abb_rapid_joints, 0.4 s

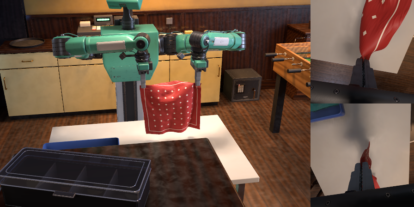R joints 108 15 -90 90 -73 94 -13, 555 19 322, 0 0 -100, -100 2 0, 3. L joints 105 50 -87 101 102 -102 -38, 574 276 323, 0 0 -100, -100 0 0, 2. Torso joints 636. Base. Camera 2127 -165 954, -90 14 -42, 16 99 -1
T_ROB_R: MoveAbsJ [107.8,15.2,-89.8,90.3,-72.6,94.5,-12.8], vmax, fine, tool0;
T_ROB_R: g_MoveTo 2.6;
T_ROB_L: MoveAbsJ [105.4,50.5,-87.1,100.6,102.2,-102.4,-38.1], vmax, fine, tool0;
T_ROB_L: g_MoveTo 2.5;
Set_torso [636.1];
Set_base [0.0,0.0,0.0];

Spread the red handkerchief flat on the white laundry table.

T_ROB_R: MoveAbsJ [107.3,15.9,-90.1,76.8,-75.0,97.6,-27.5], vmax, fine, tool0;
T_ROB_R: g_MoveTo 4.6;
T_ROB_L: MoveAbsJ [105.5,39.6,-87.9,84.7,100.4,-102.5,-43.3], vmax, fine, tool0;
T_ROB_L: g_MoveTo 4.6;
Set_base [0.0,-0.1,0.0];
